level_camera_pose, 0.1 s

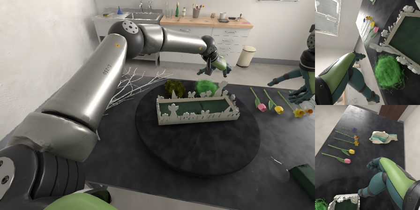R 481 321 422, -23 89 40, 88 36 -30, 78, tips 15 0 125, 21 93 126, 4 93 125, -13 94 122, -27 95 107. L 289 385 636, -2 87 50, -100 -4 4, 96, tips 15 24 116, 21 -117 119, 4 -118 118, -13 -119 115, -28 -115 95. Camera 556, 0 69 72, 100 0 0
R620580356477589540588536470078t500500500i500500500m500500500r500500500l500500500 L572596409498587550400496504096t500500500i500500500m500500500r500500500l500500500

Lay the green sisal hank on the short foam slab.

R620580355477589540588536470078i500500501m500499500l499500500 L573600409497587549400497499096i501496497l500499500
